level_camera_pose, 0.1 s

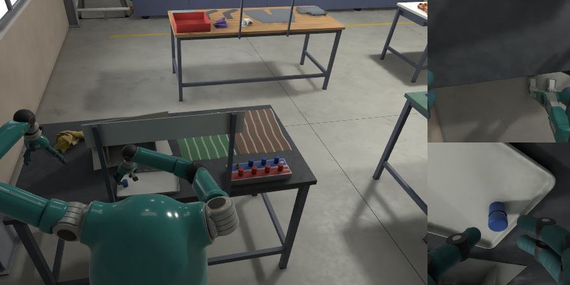R -393 1144 1157, -26 92 28, -74 -1 -67, 37, tips 0 -27 145, 12 27 147, -12 27 147. L -679 948 1053, 0 99 13, 100 0 1, 126, tips 0 75 145, 12 -74 147, -12 -74 147. Base. Camera 1214, 2 62 78, 100 -3 0
R402786539474592528426499433037t500500500i500500500m500500500 L330737513500599513600500501126t500500500i500500500m500500500 B500500500

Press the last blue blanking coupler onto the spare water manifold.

R402787540474592528425499433037m500501500
